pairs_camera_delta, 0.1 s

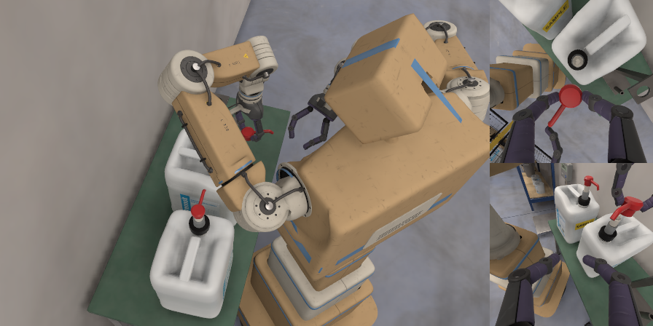R 162 -69 1316, -57 80 20, -75 -60 26, 36, tips 0 -26 146, 0 26 146. L 8 -90 1267, -4 56 83, -63 -66 41, 31, tips 0 23 145, 0 -25 146. Base. Camera 2072, 4 -51 -86

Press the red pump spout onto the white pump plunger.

R: position x=+0 y=+0 z=+0 rotation rx=+0.1 ry=+0.1 rz=+0.0 grip=-1 thumb thumb_x=+0 thumb_y=+0 thumb_z=+0 index index_x=+0 index_y=+0 index_z=+0 | L: position x=-17 y=+11 z=+4 rotation rx=-1.8 ry=+1.6 rz=+14.7 grip=-15 thumb thumb_x=+0 thumb_y=-23 thumb_z=-9 index index_x=+0 index_y=+34 index_z=-15 | base forward=+0 left=+0 turn_left=+0.0
